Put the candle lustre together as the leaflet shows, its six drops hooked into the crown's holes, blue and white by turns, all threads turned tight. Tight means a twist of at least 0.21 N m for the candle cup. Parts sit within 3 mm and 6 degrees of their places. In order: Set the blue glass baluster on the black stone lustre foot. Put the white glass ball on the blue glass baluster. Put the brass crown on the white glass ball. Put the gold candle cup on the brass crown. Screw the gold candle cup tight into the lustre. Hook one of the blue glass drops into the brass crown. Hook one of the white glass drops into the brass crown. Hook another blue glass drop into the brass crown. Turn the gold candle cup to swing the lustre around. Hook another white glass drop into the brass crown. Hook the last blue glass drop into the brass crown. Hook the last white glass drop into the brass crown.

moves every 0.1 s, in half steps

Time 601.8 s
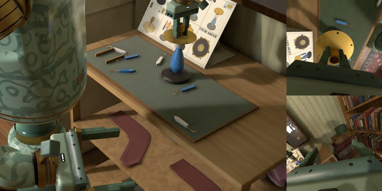C535 R498645409595507531529525408110e376632409 L537689621501600499420500440029e491582643

hold
hold
hold
L498500500500500500460
L498500500500500500460
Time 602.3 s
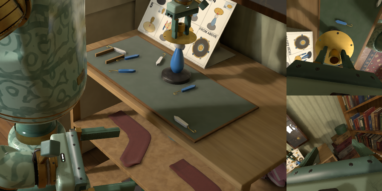C535 R498645409595507531529525408110e376632409 L537689621500600499420500440044e491582643

L500500500500500500460
L500500500500500500490
L500500500500500500490
L500500500500500500490
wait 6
L500502500
hold
hold
L500502500500500500515
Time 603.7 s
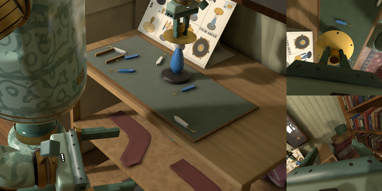C535 R498645409595507531529525408110e376632409 L537689621500600499420500440029e491582643

hold
L498500500
hold
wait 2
L500500500500500500460
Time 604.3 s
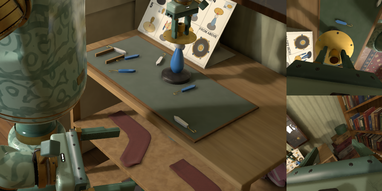C535 R498645409595507531529525408110e376632409 L537689621500600499420500440044e491582643

L500500500500500500460
L500500500500500500461
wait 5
L500502500
hold
hold
hold
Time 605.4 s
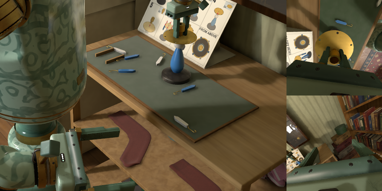C535 R498645409595507531529525408110e376632409 L537689621500600499420500440029e491582642

L500502500500500500515
L500500500
hold
hold
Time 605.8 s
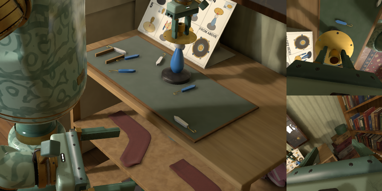C535 R498645409595507531529525408110e376632409 L537689621500600499420500440044e491582642

L498500500500500500460
L498500500500500500460
L500500500500500500471
hold
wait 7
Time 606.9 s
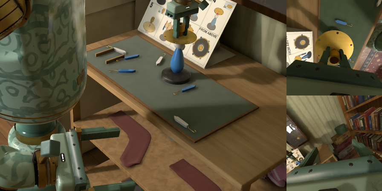C535 R498645409595507531529525408110e376632409 L537689621500600499420500440029e491582642

L500500500500500500515
hold
hold
hold
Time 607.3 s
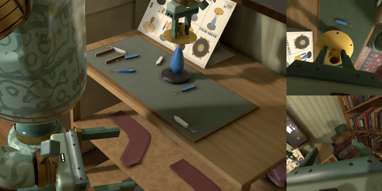C535 R498645409595507531529525408110e376632409 L537689621500600499420500440044e491582642

L500500502500500500460
L500500502500500500460
L498500500500500500465
hold
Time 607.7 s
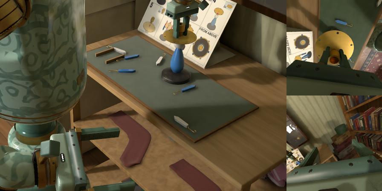C535 R498645409595507531529525408110e376632409 L537689621500600499420500440029e491582642

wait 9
L498502502
hold
hold
L498502500500500500515
L498500500
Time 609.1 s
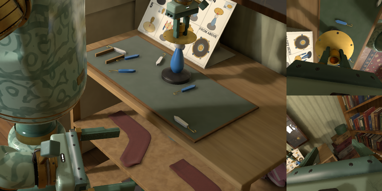C535 R498645409595507531529525408110e376632409 L537689621500600499420500440037e491582642

hold
hold
L500500500500500500460
L500500500500500500460
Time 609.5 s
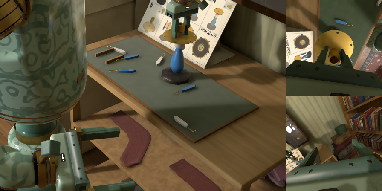C535 R498645409595507531529525408110e376632409 L537689622500600499420500440029e491582643

L500500500500500500471
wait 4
L500502500
hold
hold
hold
L500502500500500500515
hold
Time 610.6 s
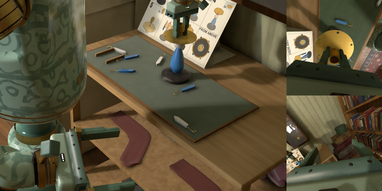C535 R498645409595507531529525408110e376632409 L537689622500600499420500440040e491582642

L500500500
hold
hold
L498500500500500500460
L498500500500500500460
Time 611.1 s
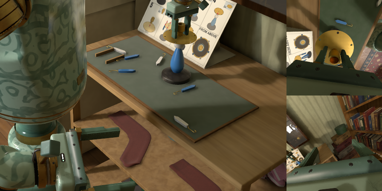C535 R498645409595507531529525408110e376632409 L537689622500600499420500440029e491582642

L498500500500500500471
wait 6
L498502500
hold
hold
L498502500498500500515
hold
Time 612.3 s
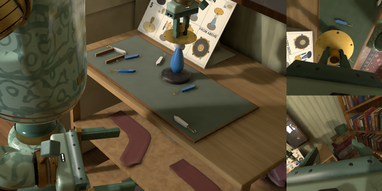C535 R498645409595507531529525408110e376632409 L537689622500600499420499440042e491582643

L500500500
hold
L500500500500500500460
L500500500500500500460
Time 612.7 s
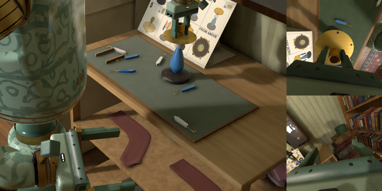C535 R498645409595507531529525408110e376632409 L537689622500600499420499440029e491582643

L500500500500500500461
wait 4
L500502500
hold
hold
hold
L500502500500500500515
hold
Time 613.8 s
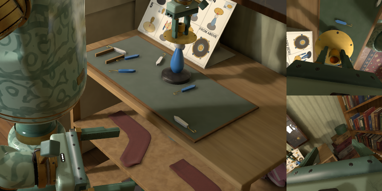C535 R498645409595507531529525408110e376632409 L537689622500600499420499440044e491582643

hold
L500500500
L500500500500500500460
L500500500500500500460
